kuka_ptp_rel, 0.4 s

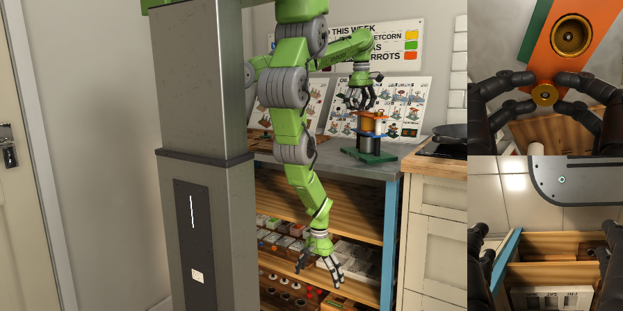R joints -8 -45 54 35 13 -51 -69, 211 -181 514, 0 0 -100, 0 100 0, 126, tips 18 -74 147, 18 74 147, -18 74 147, -18 -74 147. L joints -36 54 36 15 50 -135 72, 570 -164 1026, 0 0 -100, -97 26 0, 18, tips 18 17 131, 18 -17 131, -18 -17 131, -18 18 130. Torso joints 703. Base. Camera -815 -719 1247, 73 63 -25, 64 -76 -6

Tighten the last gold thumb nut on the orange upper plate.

R: PTP_REL {A1 -0.01, A2 0.10, A3 -0.10, A4 -0.06, A5 -0.02, A6 0.07, A7 -0.01}
L: PTP_REL {A1 0.05, A2 -0.18, A3 0.13, A4 0.06, A5 0.10, A6 -0.07, A7 51.06}
L: GRIP(10.8)
L: SET_thumb({thumb_x 0.0, thumb_y -3.9, thumb_z 0.0})
L: SET_index({index_x 0.0, index_y 4.9, index_z -0.1})
L: SET_middle({middle_x 0.0, middle_y 4.9, middle_z -0.1})
L: SET_ring({ring_x 0.0, ring_y -4.8, ring_z 0.1})
